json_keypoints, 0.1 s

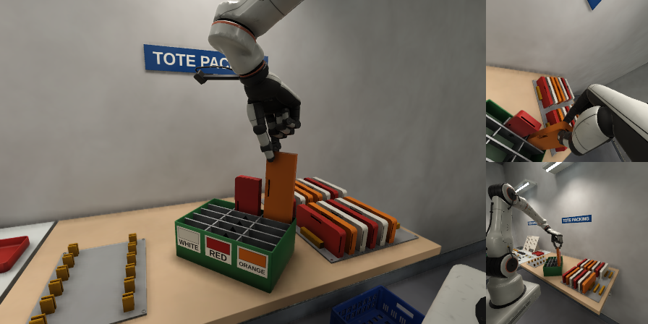R 559 -49 271, -17 -10 -98, 34 -94 4, 4, tips 21 49 176, 22 84 178, 10 64 90, -15 61 80, -31 59 73. Base. Camera 146 399 395, 74 -63 -24, -64 -77 2
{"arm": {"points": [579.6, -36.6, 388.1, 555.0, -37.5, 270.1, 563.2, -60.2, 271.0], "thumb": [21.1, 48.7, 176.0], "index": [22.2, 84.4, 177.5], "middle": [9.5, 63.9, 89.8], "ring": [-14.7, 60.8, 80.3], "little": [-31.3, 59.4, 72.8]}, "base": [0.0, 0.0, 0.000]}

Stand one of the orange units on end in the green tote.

{"arm": {"points": [579.1, -36.4, 375.5, 555.1, -39.3, 257.5, 561.9, -58.1, 258.3], "thumb": [23.4, 72.2, 168.2], "index": [26.3, 61.1, 168.7], "middle": [9.4, 63.9, 89.7], "ring": [-14.8, 61.2, 80.4], "little": [-30.6, 59.4, 72.7]}, "base": [-0.1, 0.1, 0.000]}
